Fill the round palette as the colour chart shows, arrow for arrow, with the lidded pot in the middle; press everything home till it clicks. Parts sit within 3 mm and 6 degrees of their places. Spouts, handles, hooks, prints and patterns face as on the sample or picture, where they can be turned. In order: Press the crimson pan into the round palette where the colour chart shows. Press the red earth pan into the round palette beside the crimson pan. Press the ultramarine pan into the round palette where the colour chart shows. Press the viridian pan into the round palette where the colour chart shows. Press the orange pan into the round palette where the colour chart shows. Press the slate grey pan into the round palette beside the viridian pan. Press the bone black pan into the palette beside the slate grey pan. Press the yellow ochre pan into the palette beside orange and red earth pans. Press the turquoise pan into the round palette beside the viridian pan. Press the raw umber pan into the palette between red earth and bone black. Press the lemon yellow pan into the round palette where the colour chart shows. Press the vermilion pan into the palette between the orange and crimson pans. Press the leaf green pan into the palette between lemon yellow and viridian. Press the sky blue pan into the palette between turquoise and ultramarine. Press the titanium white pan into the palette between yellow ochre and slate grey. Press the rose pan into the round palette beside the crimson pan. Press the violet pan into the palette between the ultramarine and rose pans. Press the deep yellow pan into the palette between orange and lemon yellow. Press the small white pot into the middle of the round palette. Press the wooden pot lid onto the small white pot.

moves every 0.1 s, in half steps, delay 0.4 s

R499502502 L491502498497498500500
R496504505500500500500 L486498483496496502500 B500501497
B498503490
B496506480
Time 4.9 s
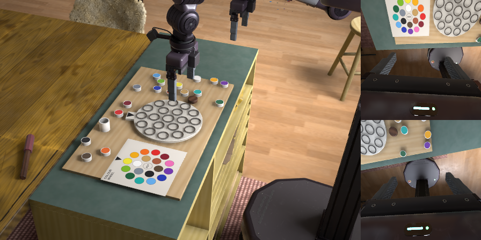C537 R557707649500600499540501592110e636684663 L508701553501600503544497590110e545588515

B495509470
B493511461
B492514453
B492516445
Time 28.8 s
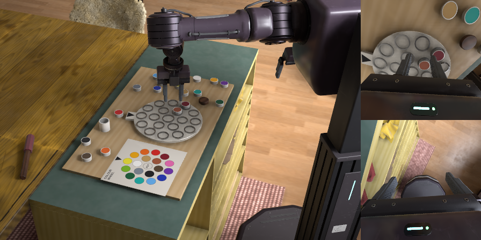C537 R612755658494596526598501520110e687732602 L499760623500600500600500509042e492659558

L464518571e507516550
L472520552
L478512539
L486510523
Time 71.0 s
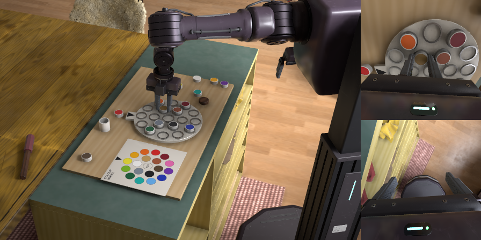C537 R612755658494596526598501520110e686732603 L492766615500600500596500471030e492658556

hold
hold
hold
hold
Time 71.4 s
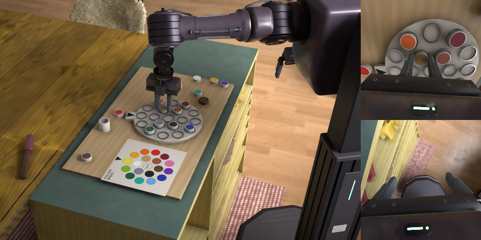C537 R612755658494596526598501520110e687732603 L492766615500600500596500471039e492657556

L496490502
L499476504498500499503
L513474516
L527482530
L544492547500500500500
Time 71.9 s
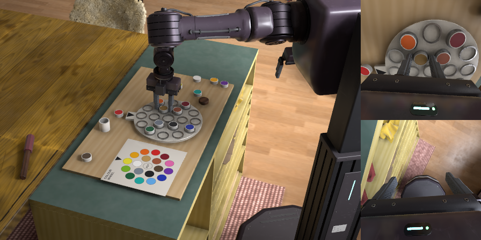C537 R612755658494596526598501520110e687732602 L492765615500600500596500471039e492657556

L557500563
L561508567
L561512567
L563516565e501528558
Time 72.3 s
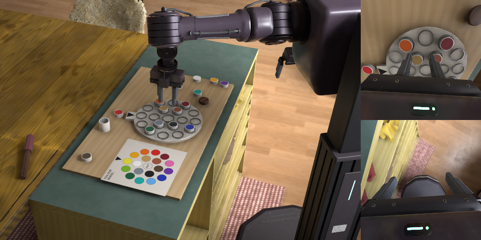C537 R612755658494596526598501520110e687732602 L498760621500600500596500471039e492659558

L561518564e506528562
L550516555
L541518542
L527514530
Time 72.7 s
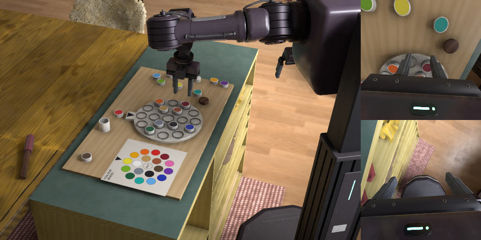C537 R612755658494596526598501520110e687732602 L513761636500600500596500471042e491667572

L514508517
L505506509
hold
L497504503
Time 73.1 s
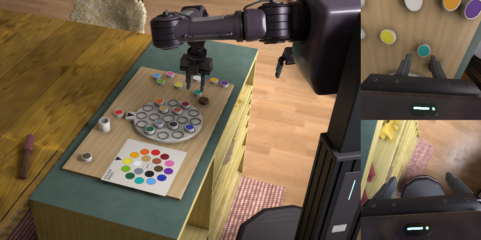C537 R612755658494596526598501520110e687732603 L522764645500600500596500471042e493672582

hold
L497506503
L496518502
L496528502
L499526502
L499520502500500500482
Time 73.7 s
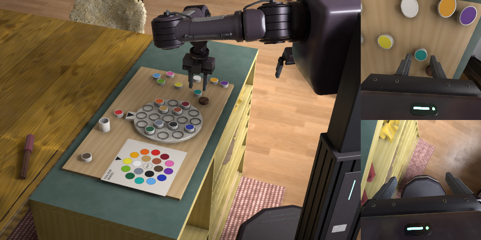C537 R612755658494596526598501520110e687732603 L523764646500600500596500471042e494674585

L497514503
L497510500
hold
hold
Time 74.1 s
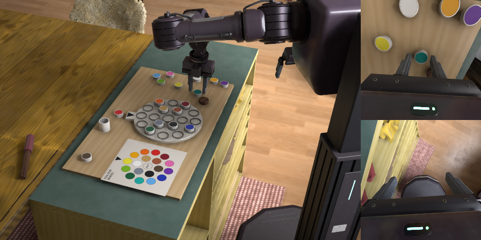C537 R612755658494596526598501520110e687732603 L523768647500600500596500471042e494675585

L497504503
hold
hold
hold
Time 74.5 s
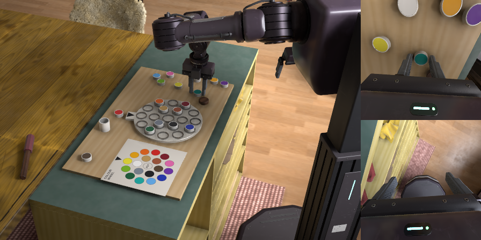C537 R612755658494596526598501520110e687732603 L523769646500600500596500471031e494676585

L499488502500500500490
L497470497
L487462481
L476464460
L466468435
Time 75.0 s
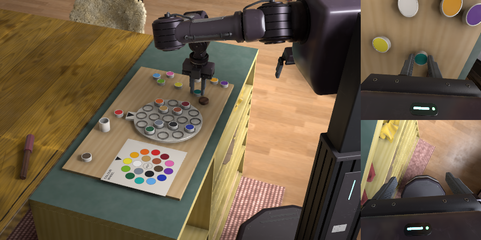C537 R612755658494596526598501520110e687732603 L523769646500600500596500471029e494675585

L457474417
L452482411
L453490409
L453496409498500499500
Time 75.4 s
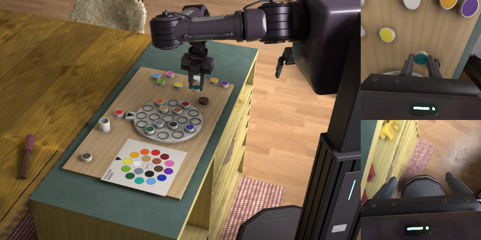C537 R612755658494596526598501520110e687732603 L520760640499600500596501471029e492668574

L454500412
L452506411e530440413
L453512409e536444416
L453518409
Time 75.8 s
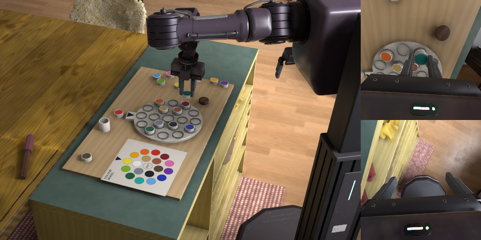C537 R612755658494596526598501520110e687732602 L511756622499600500596501471028e492659559

L455522410
L459526424
L466530441
L475526461
